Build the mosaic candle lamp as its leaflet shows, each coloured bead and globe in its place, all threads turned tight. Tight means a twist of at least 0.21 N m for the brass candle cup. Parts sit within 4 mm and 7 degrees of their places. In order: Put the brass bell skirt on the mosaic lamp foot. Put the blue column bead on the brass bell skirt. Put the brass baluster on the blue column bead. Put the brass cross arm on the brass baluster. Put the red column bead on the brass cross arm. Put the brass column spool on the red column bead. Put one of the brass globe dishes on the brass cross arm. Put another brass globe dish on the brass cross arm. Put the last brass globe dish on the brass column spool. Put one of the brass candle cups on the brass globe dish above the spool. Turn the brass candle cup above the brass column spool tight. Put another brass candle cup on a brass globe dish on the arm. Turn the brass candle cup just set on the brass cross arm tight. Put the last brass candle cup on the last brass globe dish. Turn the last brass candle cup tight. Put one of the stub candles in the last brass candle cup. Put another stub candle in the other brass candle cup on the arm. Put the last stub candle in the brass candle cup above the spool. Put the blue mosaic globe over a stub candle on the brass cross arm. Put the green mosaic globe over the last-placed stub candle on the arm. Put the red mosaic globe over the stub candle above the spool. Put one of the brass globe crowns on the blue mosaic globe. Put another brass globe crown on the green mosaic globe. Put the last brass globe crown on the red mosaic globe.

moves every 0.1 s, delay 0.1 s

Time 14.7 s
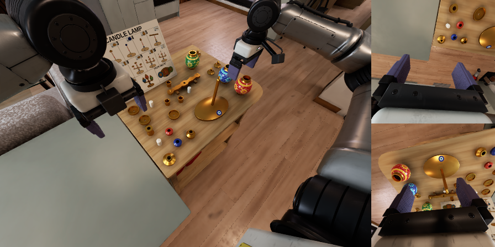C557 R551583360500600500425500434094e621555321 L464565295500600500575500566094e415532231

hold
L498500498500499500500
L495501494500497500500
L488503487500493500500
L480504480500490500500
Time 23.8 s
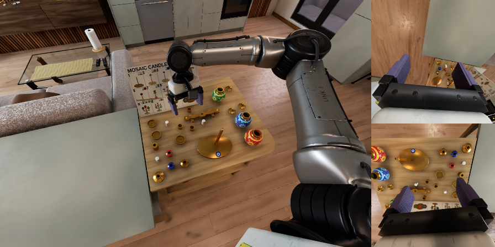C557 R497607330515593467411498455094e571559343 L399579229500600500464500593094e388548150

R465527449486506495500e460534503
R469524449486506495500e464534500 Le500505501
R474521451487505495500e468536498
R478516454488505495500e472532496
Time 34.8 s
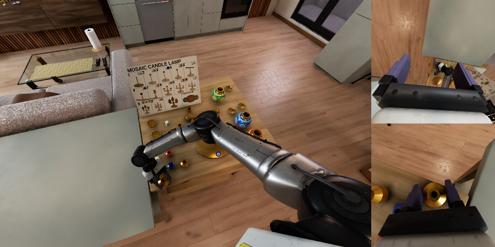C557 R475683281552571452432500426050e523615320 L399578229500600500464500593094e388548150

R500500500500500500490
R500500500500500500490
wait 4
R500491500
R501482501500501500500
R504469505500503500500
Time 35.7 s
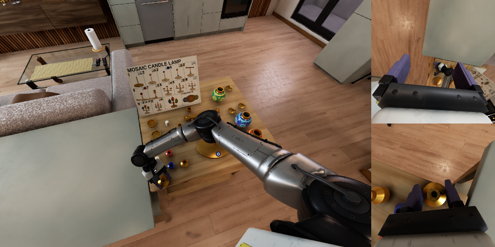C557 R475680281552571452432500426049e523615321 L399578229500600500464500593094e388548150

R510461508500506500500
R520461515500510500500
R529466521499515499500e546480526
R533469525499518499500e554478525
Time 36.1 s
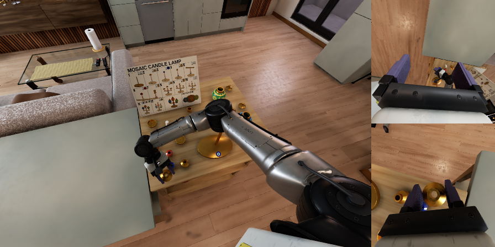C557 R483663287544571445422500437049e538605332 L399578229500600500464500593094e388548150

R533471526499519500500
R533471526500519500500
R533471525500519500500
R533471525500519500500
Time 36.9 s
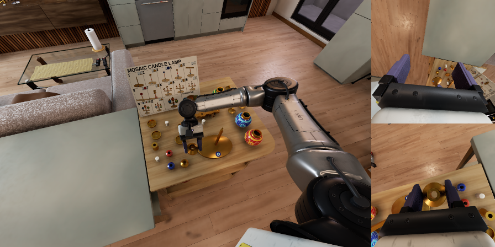C557 R509640308510571430401500485049e581590339 L399578229500600500464500593094e388548150

R534475527500518500500
R535479528500518500500
R536483529500519500500
R537489530499519500500
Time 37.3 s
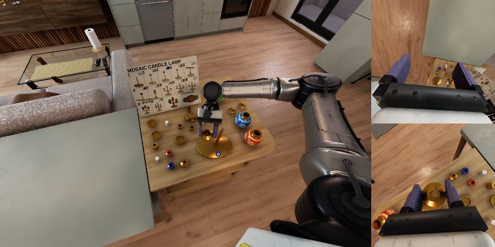C557 R524630320490571430401500513049e604582334 L399578229500600500464500593094e388548150

R537493531499518500500
R535497529500517500500
R531499525501515499500
R523500518500510499500
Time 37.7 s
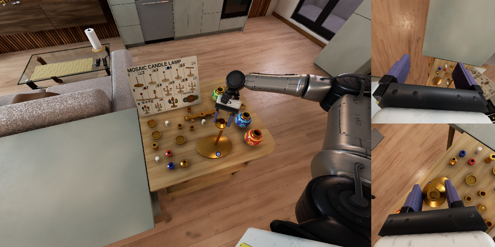C557 R539627333472571435408500539049e620575325 L399578229500600500464500593094e388548150

R513500511500506500500
R505500506
hold
R500500500
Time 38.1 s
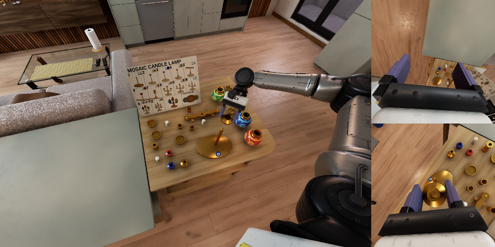C557 R545627338467571437411500546049e624573321 L399578229500600500464500593094e388548150

hold
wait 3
R496501493
R492502485
R489504479
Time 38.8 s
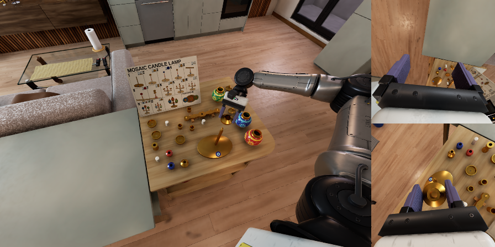C557 R543628335468571437411500546049e624573321 L399578229500600500464500593094e388548150

R489506479
R492511486
R497514495
R500512499
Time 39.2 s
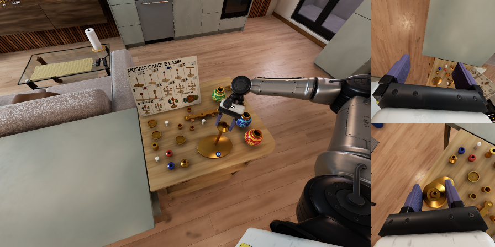C557 R540632328468571437411500546049e624574322 L399578229500600500464500593094e388548150

R501510500
R500513501
R500517501499500501500
R500524500495500502500
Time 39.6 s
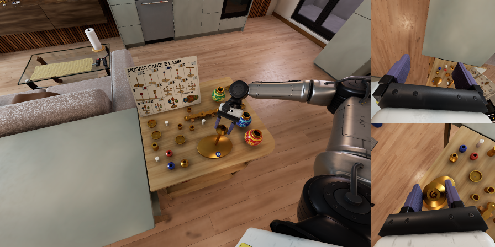C557 R540637328467571437411500546049e623576323 L399578229500600500464500593094e388548150

R501529500492500504500e489509508
R500532501490501505500
R500533501490501506500
R501535501489500506500
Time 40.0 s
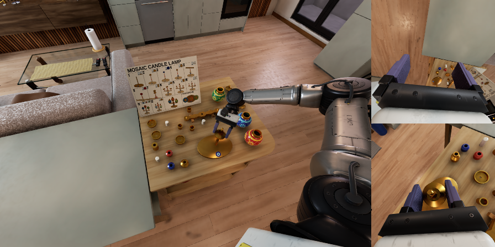C557 R540650329463560429412500547050e617582326 L399578229500600500464500593094e388548150

R501535501490500506500
R501536501493500504500
R501537500
R501531500499500500500
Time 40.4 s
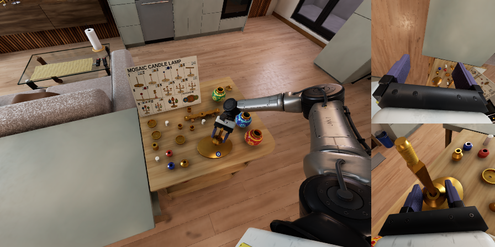C557 R540665329459548422411500547050e609591329 L399578229500600500464500593094e388548150

R500524500
R500515500
R500509500
R500504500
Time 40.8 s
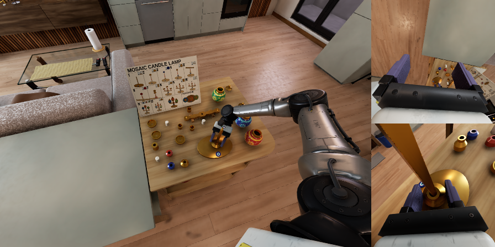C557 R540674329459548422411500547050e606596329 L399578229500600500464500593094e388548150

hold
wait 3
R500502500500500500524
hold
hold
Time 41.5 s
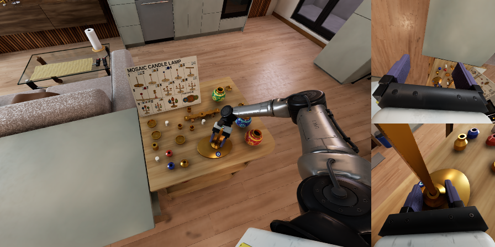C557 R540674329459548422412500547050e606596329 L399578229500600500464500593094e388548150

hold
hold
hold
hold
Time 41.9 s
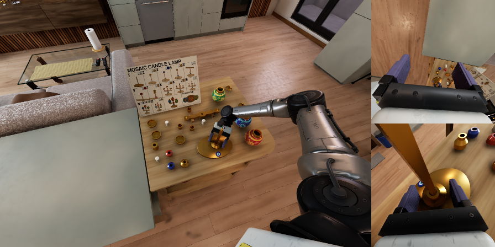C557 R540675329459548422412500547072e606596329 L399578229500600500464500593094e388548150

hold
R502497504
R505492509
R507485517
R507479525501498500500
